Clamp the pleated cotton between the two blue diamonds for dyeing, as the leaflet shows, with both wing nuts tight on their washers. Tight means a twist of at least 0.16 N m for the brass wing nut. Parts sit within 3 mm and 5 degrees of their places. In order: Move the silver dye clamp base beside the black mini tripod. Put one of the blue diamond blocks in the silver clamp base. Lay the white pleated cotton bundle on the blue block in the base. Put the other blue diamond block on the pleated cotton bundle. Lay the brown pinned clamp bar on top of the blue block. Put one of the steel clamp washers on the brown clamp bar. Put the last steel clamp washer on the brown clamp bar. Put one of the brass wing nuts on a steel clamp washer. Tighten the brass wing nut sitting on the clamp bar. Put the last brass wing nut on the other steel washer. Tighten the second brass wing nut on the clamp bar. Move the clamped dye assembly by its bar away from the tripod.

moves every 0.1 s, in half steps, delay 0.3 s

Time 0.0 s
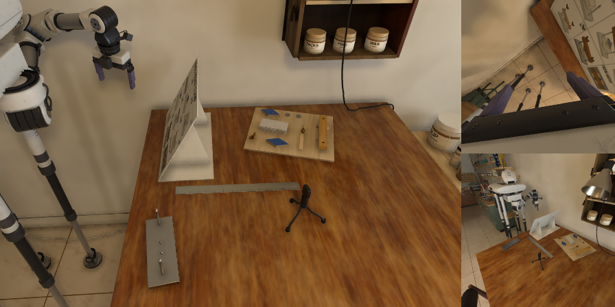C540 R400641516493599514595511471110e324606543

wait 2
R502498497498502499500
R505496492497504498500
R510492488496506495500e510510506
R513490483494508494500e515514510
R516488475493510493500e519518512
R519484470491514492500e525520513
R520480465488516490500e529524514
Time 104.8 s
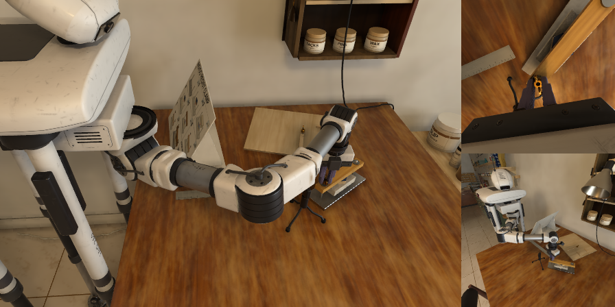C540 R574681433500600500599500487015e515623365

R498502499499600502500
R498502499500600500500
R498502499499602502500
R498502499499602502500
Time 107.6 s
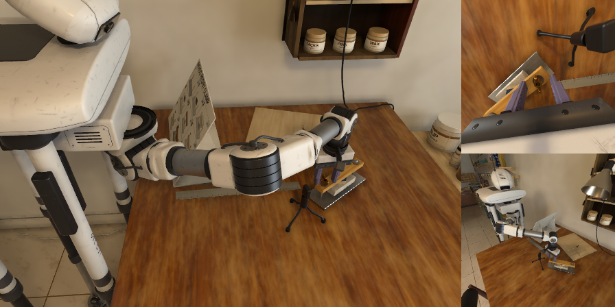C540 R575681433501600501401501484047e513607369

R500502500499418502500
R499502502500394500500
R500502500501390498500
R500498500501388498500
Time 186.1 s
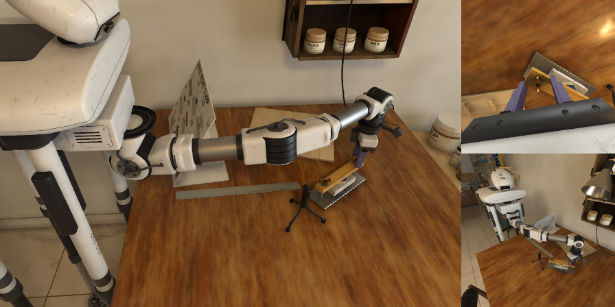C540 R607682458500600500488500401047e529626412

R500500500502388501500
R500500500500388500500
R502500501501390498500
R501500498501390498500
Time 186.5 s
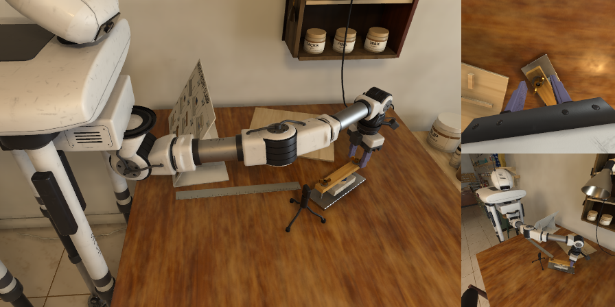C540 R607682458500600501553500415047e529627411

R500500500500388500500
R500502500500388500500
R500500500500388500500
R500500500500388500500
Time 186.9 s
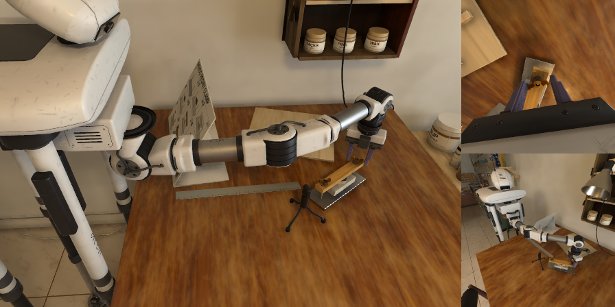C540 R607682458500600500597500477047e530627411

R500498500500388500500
R500500500500390500500
R500500500501396498500
R500500500502432501500
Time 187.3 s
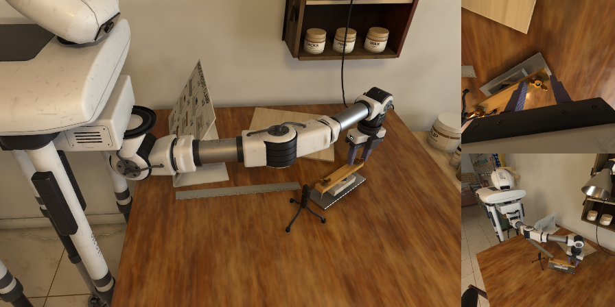C540 R607682458500600500589500545047e530628411

R500500500500472500500
hold
R500500500500500500460
R500500500500502500460
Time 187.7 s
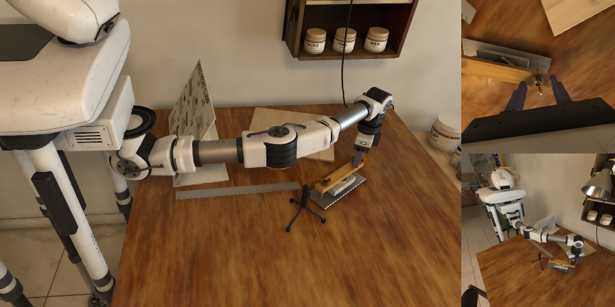C540 R607682458500600500541500591047e530628411

R500500500500502500460
R500500500500500500463
hold
hold
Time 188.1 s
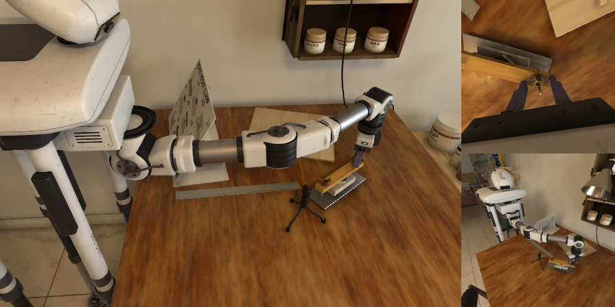C540 R607682458500600500541500591030e530628411

hold
hold
R500500500500544500500
R500500500500590500500
R500500500500612500500
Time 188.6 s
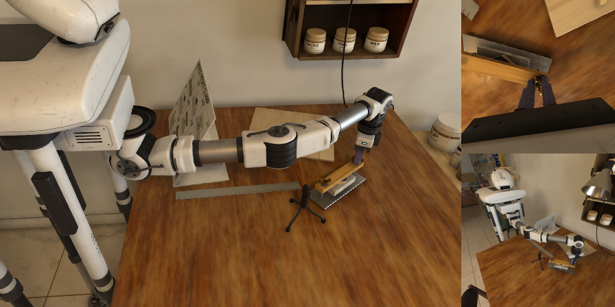C540 R607682458500600500540500592015e530628411

R500500500500612500500
R500500500499614502500
R500500500499614502500
R500500500500614500500
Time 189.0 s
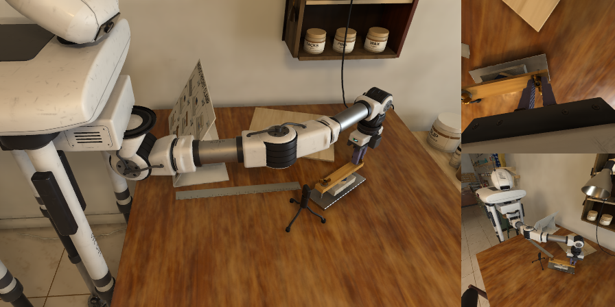C540 R607682458500600500584500554015e530628411

R500500500500608500500
R500500500500584500500
R502500501500558500500
R502500501500542500500
